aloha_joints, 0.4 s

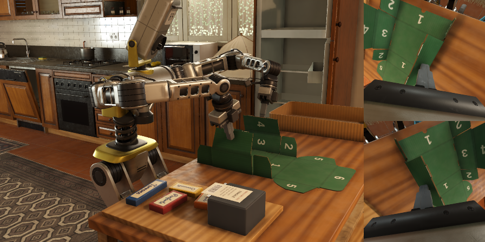R joints 101 30 -95 95 -71 70 -105, 458 -26 994, 1 37 -93, 22 90 37, 0. L joints 112 58 -110 95 -60 75 -137, 460 237 994, 0 -38 -93, -20 91 -37, 0. Torso joints 386. Base. Camera 1086 -1204 1405, -56 79 -26, 82 57 -3
[1.949, 1.013, -1.925, 1.662, -1.048, 1.312, -2.383, 0.00, 1.757, 0.525, -1.661, 1.655, -1.246, 1.215, -1.824, 0.00, 0.386, 0.000, 0.000, 0.000]

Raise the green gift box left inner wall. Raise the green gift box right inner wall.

[1.900, 1.146, -1.914, 1.524, -1.067, 1.410, -2.628, 0.00, 1.726, 0.777, -1.674, 1.747, -1.242, 1.242, -1.993, 0.00, 0.388, 0.000, 0.000, 0.000]
